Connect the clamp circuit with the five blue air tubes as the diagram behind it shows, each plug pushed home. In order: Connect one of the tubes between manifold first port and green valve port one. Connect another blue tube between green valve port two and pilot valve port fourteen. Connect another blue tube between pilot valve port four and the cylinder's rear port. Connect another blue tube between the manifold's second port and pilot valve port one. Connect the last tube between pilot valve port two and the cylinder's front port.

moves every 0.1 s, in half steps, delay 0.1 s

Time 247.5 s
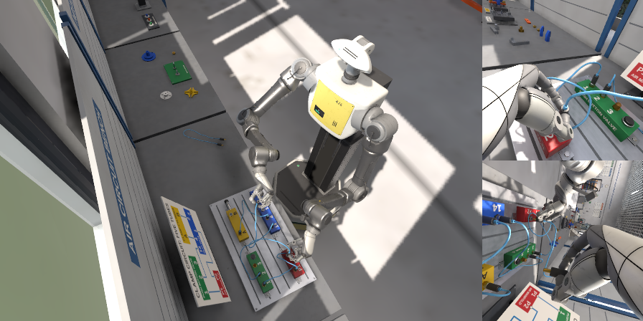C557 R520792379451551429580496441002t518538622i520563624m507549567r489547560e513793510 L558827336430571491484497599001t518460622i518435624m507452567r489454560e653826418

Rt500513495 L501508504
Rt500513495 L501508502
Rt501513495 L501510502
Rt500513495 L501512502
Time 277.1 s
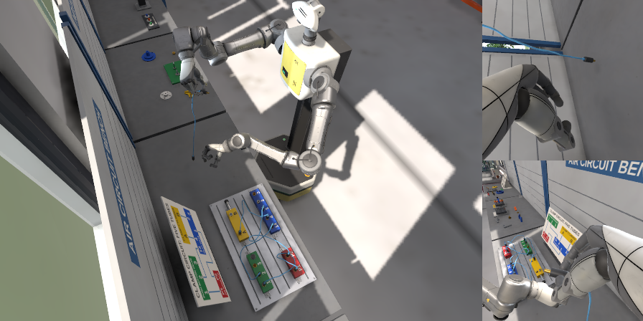C557 R461712475550584479462500408002t518538622i519562623m507549567r489547560e470731569 L460804442455571446577500436015t516471622i518427623m507453580r489457572e583768423

Rt500512496
Rt500512496
Rt500512495
Rt500512495
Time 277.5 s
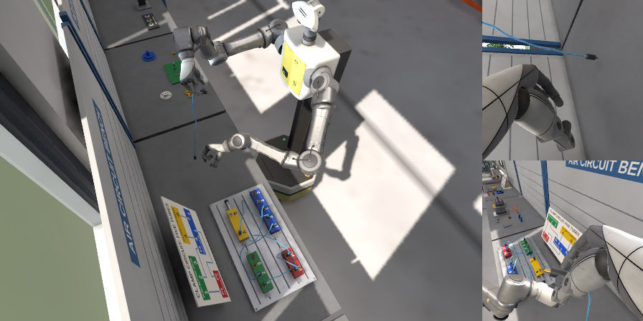C557 R461712475550584479462500408002t518538622i519562624m507549567r489547560e470731569 L460804442455571446577500436015t516471622i518427623m507453580r489457572e583768423

Rt500512496
Rt500512496
Rt500512496
Rt500512495
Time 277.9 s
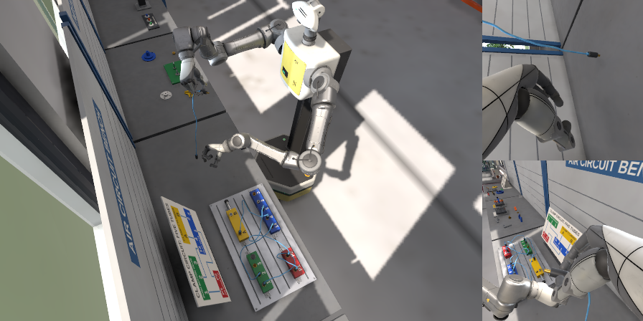C557 R461712475550584479462500408002t518538622i519562624m507549567r489547560e470731569 L460804442455571446577500436015t516471622i518427623m507453580r489457572e583768423

Rt500512495
Rt500512495
Rt500512496
Rt500512496
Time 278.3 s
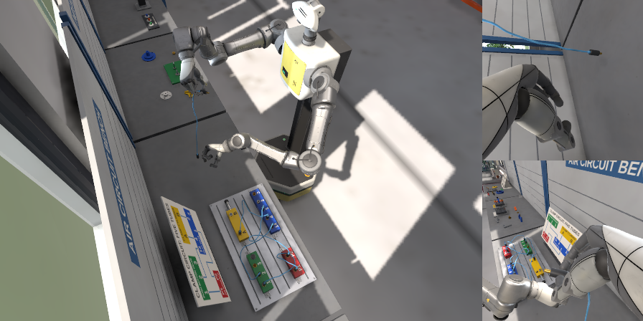C557 R461712475550584479462500408002t518538622i519562624m507549567r489547560e470731569 L460804442455571446577500436015t516471622i518427623m507453580r489457572e583768423

Rt500512496
Rt500512496
Rt500512495
Rt500512495
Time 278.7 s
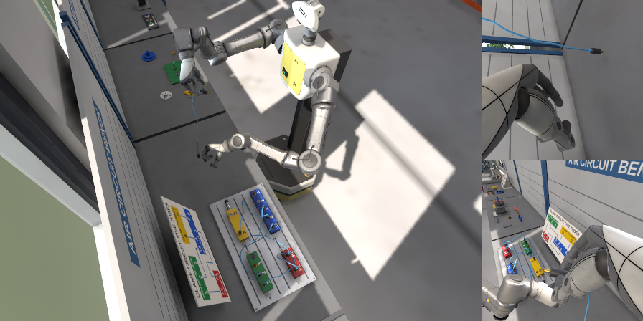C557 R461712475550584479462500408002t518538622i519562624m507549567r489547560e470731569 L460804442455571446577500436015t516471622i518427623m507453580r489457572e583768423

Rt500512495
Rt500512496
Rt500512496
Rt500512496
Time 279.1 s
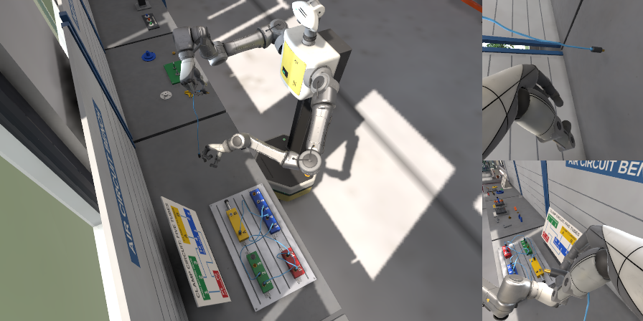C557 R461712475550584479462500408002t518538622i519562624m507549567r489547560e470731569 L460804442455571446577500436015t516471622i518427623m507453580r489457572e583768423

Rt500512496
Rt500512496
Rt500512495
Rt500512495
